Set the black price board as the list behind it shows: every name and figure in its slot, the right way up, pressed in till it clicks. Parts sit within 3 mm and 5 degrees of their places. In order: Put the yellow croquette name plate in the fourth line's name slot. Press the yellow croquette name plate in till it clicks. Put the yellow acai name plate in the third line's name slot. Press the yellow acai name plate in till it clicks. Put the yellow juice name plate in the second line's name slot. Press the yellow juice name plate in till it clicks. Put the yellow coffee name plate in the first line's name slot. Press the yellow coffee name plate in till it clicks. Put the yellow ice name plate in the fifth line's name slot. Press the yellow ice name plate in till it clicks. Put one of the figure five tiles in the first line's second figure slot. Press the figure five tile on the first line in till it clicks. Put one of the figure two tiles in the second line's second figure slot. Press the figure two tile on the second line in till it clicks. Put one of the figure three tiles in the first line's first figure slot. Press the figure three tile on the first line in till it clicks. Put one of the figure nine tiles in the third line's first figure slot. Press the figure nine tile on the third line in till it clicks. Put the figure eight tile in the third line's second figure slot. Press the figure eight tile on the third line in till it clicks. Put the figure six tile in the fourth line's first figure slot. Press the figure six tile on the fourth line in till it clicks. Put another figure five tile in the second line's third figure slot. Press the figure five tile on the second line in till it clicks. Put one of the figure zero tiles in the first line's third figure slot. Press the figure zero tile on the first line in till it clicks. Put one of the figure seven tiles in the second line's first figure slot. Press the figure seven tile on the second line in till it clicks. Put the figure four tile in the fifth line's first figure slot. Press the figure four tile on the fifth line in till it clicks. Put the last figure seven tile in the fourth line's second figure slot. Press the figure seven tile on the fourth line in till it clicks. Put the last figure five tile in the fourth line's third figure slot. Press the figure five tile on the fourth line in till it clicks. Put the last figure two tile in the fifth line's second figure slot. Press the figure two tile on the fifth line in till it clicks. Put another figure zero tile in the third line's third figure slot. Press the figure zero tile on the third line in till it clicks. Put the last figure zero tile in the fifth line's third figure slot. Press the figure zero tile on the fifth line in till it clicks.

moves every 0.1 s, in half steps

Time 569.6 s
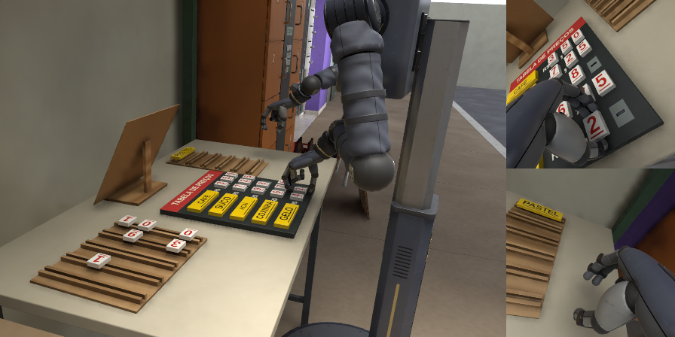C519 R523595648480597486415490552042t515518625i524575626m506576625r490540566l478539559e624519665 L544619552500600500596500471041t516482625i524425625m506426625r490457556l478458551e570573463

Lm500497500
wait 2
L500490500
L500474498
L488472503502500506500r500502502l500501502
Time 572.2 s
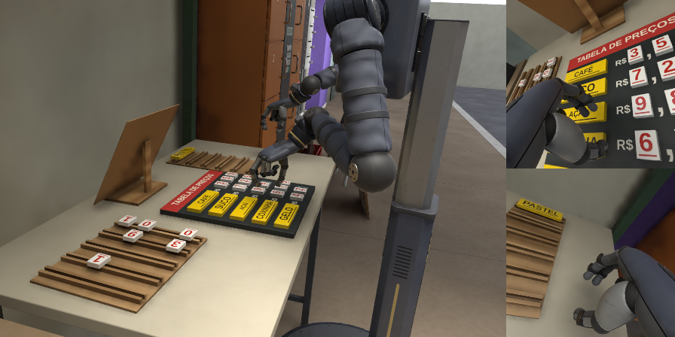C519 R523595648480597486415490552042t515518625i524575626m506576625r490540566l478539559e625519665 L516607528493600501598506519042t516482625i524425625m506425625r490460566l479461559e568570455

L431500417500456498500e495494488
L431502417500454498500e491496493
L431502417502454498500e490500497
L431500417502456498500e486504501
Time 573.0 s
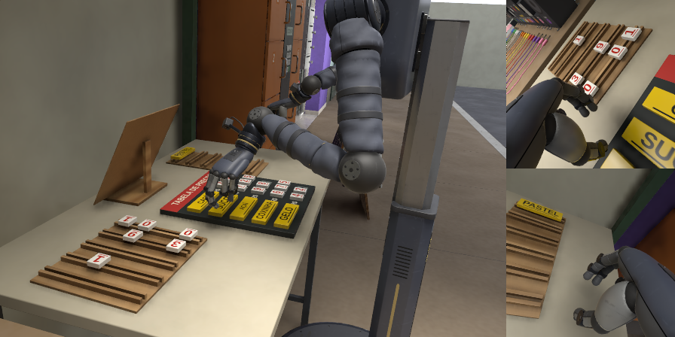C519 R523595648480597486415490552042t515518625i524575626m506576625r490540566l478539559e624519665 L486608491498600500564502577042t516482625i524425625m506425625r490460566l479461559e561571455

L431504417500456498500e457510517
L431508417500456498500e451508518
L445520432500464498500e459506515
L467534458500478498500
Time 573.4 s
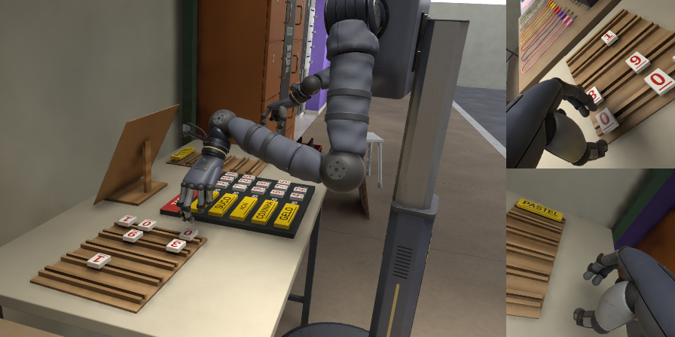C519 R523595648480597486415490552042t515518625i524575626m506576625r490540566l478539559e625519665 L472610474500600500537500593042t516482625i524425625m506425625r490460566l479461559e552573458

L485532481500490500500
L496516494
hold
hold
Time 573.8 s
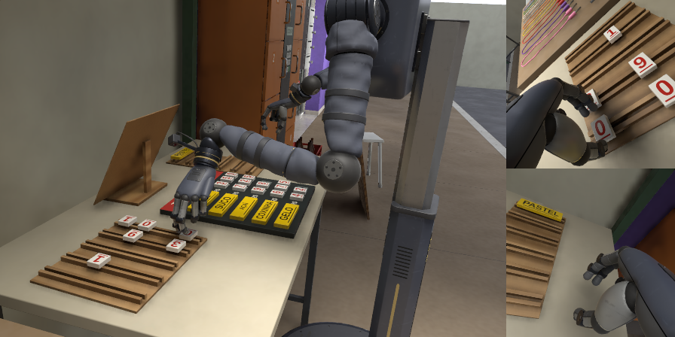C519 R523595648480597486415490552042t515518625i524575626m506576625r490540566l478539559e624519665 L470614472500600500532500595042t516482625i524425625m506425625r490460566l479461559e551573460

hold
L500514500
L502528502500498500500
L502528502
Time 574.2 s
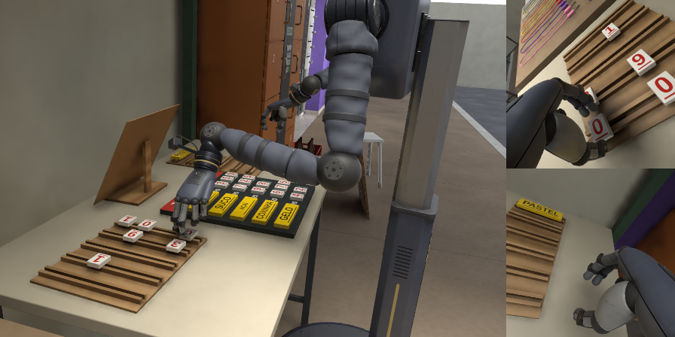C519 R523595648480597486415490552042t515518625i524575626m506576625r490540566l478539559e624519665 L470617472500600500532500595042t516482625i524425625m506425625r490460566l479461559e551573460

L500520500
L500510500
hold
hold
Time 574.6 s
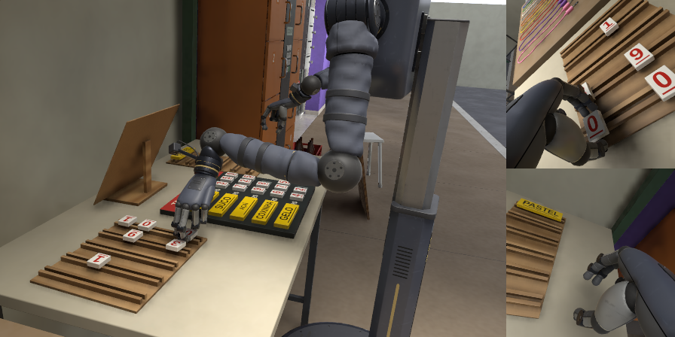C519 R523595648480597486415490552042t515518625i524575626m506576625r490540566l478539559e624519665 L470620472500600500532500595042t516482625i524425625m506426625r490460566l479461559e552573461

hold
L500504498t499495500i500504501m500504501
L500506498i500504500m500504500
Lt500495500i500505500m500504500
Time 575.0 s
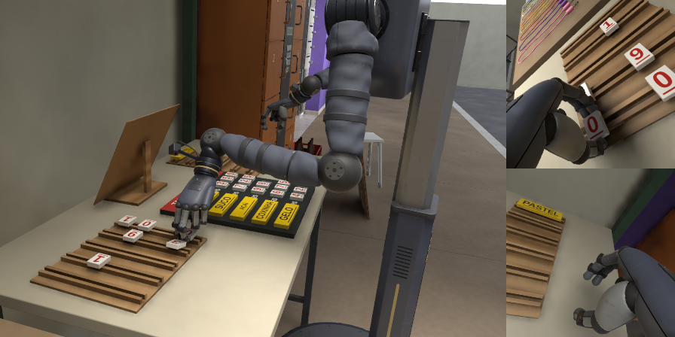C519 R524595648480597486415490552042t515518625i524575626m506576625r490540566l478539559e624519665 L470620472500600500532500595036t515479625i524428625m506429625r490460566l479461559e552573461

L500500500t500500499i500506500m500499500
L500476500t500497499i500501500m500501500
L502448506500502500500t501492498i499502499m500503499r500499499l500499499
L514440531500514500500t501487498i499504499m500506499r500500497l501500497e499496488
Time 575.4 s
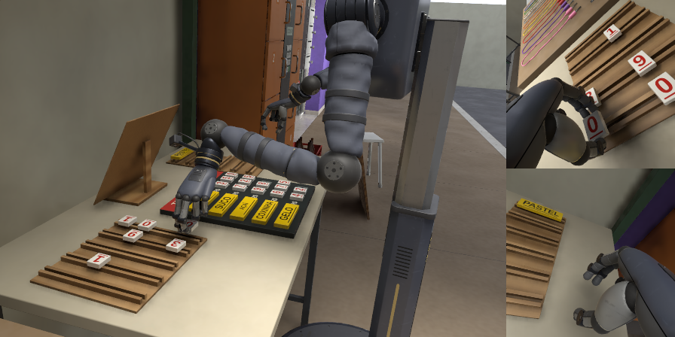C519 R523595647480597486415490552042t515518625i524575626m506576625r490540566l478539559e624519665 L471613473500600500534500594035t515478624i524429625m506429625r490460566l478461559e551573461

L529450562500528500500t501487498i499506499m500506498l501499497e507496489
L540470583500536500500t501489498r500500497e518498495
L547488595500542500500r500500497l501500498e520500500
L548498599500544498500r500500497l500500498e518502503
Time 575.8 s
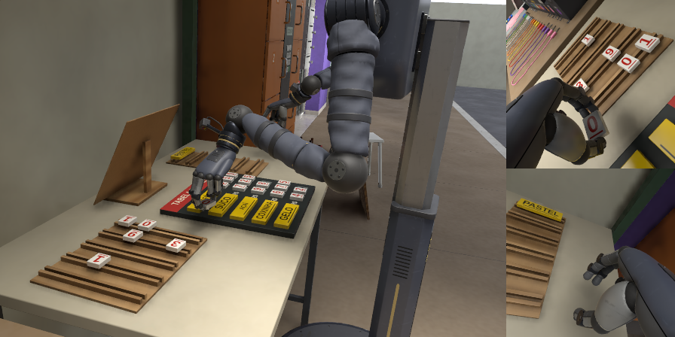C519 R523595648480597486415490552042t515518625i524575626m506576625r490540566l478539559e624519665 L480607492500600499559501581034t515478624i523429626m507429625r490460562l479460555e554573459

L548502599502544498500r500500497l500500498e513502507
L548502599502544500500e511502509
L548502599500544500500r500499497l500499498e505504512
L548502599500544500500e501506516
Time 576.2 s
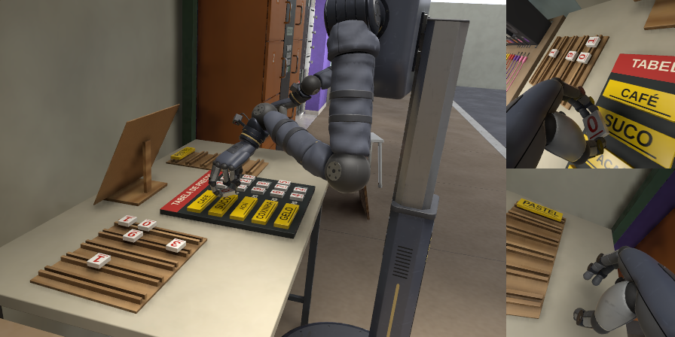C519 R523595648480597486415490552042t515518625i524575626m506576625r490540566l478539559e624519665 L491608513500600499582501557034t515478624i523429626m507429625r490460558l479460553e556574461

L548502599502544500500e498506520
L548502601502544500500r499499498l500499498e496508524
L548502599502544500500e494508529
L548502599502544500500e490508533
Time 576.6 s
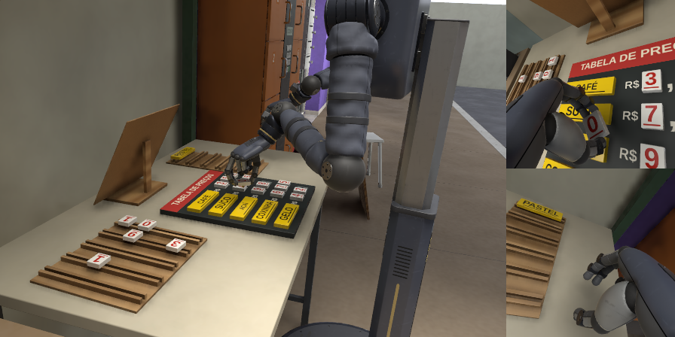C519 R523595648480597486415490552042t515518625i524575626m506576625r490540566l478539559e624519665 L501608535499600500597501526034t515478624i523429626m507429625r490459556l478458551e555575467

L550502598500546498500t500489498r500498499
L548502599500546498500
L548502599502544500500
L548506597502544500500e485506543
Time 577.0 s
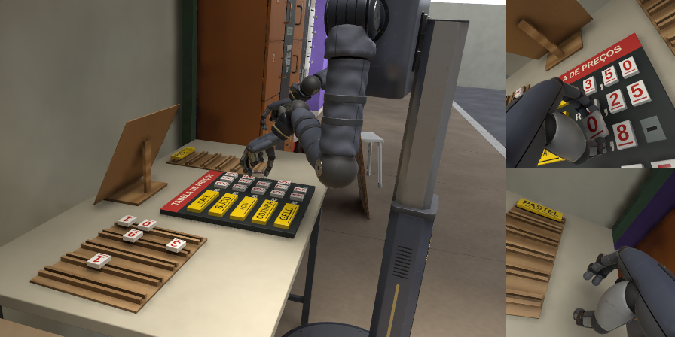C519 R523595648480597486415490552042t515518625i524575626m506576625r490540566l478539559e624519665 L512609557500600500600500492034t515478624i523429626m507429625r490457556l478458551e553577476

L545512591502542500500e481504544
L533526568502530500500e488502529
L519536539500516498500
L507526515500508498500
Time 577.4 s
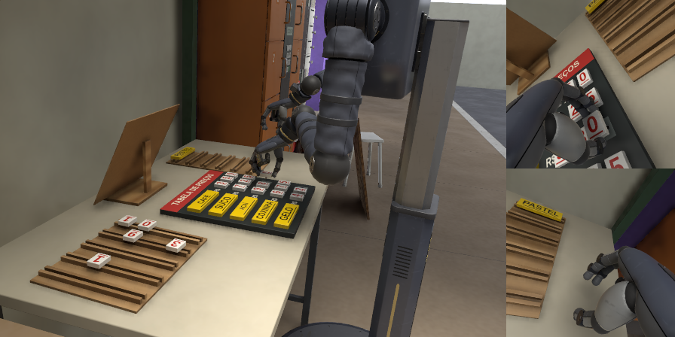C519 R523595648480597486415490552042t515518625i524575626m506576625r490540566l478539559e624519665 L518615570500600499596500473034t515478624i523429626m507429625r490457556l478458551e551578483

L500508502502502500500
hold
hold
hold
hold
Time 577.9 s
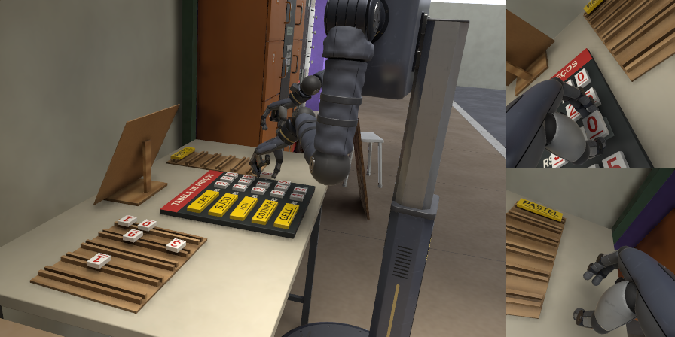C519 R523595648480597486415490552042t515518625i524575626m506576625r490540566l478539559e624519665 L518615570500600500596500473034t515478624i523429626m507429625r490457556l478458551e551578483

L500506500
L500512500
L500514500500502500500
L500514500
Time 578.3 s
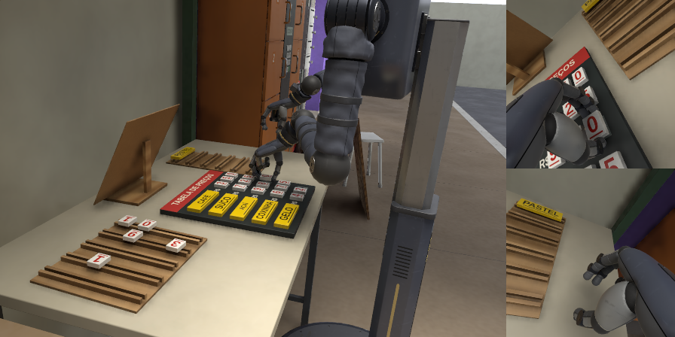C519 R523595648480597486415490552042t515518625i524575626m506576625r490540566l478539559e624519665 L518617570500600500596500472034t515478624i523429626m507429625r490457556l478458551e551578483

L500514500
L500510500
L500506500
hold
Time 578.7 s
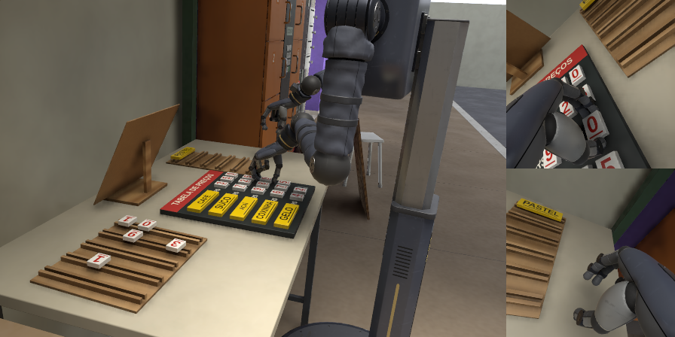C519 R523595648480597486415490552042t515518625i524575626m506576625r490540566l478539559e624519665 L518619570500600500596500472034t514478624i523429626m507429625r490457556l478458551e551578483

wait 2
Lt501494499i500503499m500503499
Lt501500500i500501500m500501500
Lt500502500i500498500m500498500
Lt500503500i500497500m500497500
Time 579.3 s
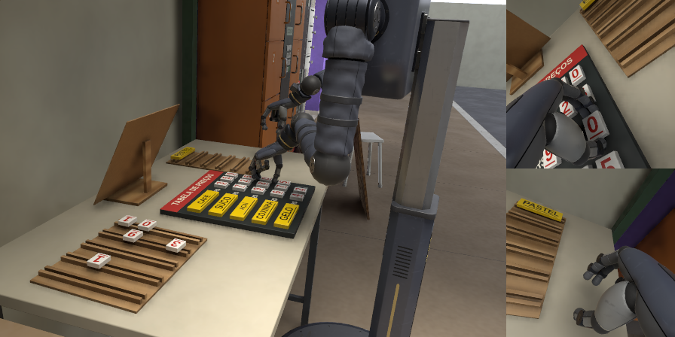C519 R523595648480597486415490552042t515518625i524575626m506576625r490540566l478539559e624519665 L518619570500600500596500472036t515480624i524428626m507428625r490457556l478458551e551578483

Li500497500m500497500
hold
Lm500498500
L500500498
Lm500498500
hold
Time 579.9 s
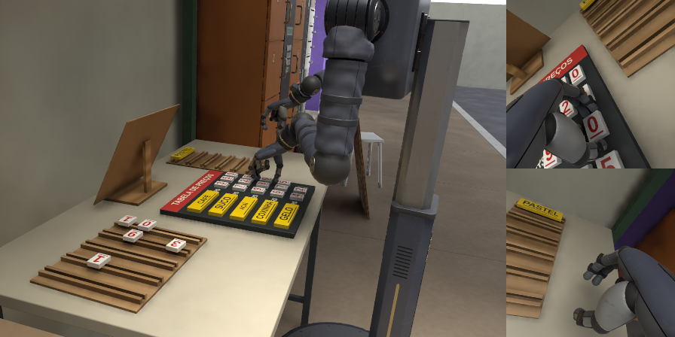C519 R523595648480597486415490552042t515518625i524575626m506576625r490540566l478539559e624519665 L518619570500600500596500472041t515481624i524425626m507426625r490457556l478458551e551578482

L500490500
L500474500
L486470503502500506500i500499500r500501502l500501501
L463482509505498516500r500502506l500502505
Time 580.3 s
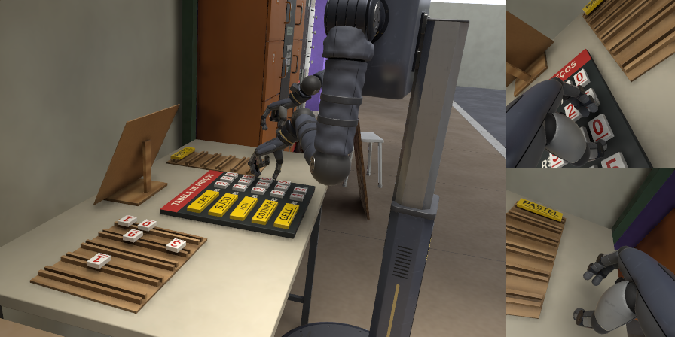C519 R523595648480597486415490552042t515518625i524575626m506576625r490540566l478539559e624519665 L517615571498600501596502472042t515482624i524425626m507424625r490457556l478459551e551578483

L459500509503498516500r500501505l500501504
L478518506503500510500r500501503l501501506e484498499
L494526502r500502504
L500530498500500500500l501501504
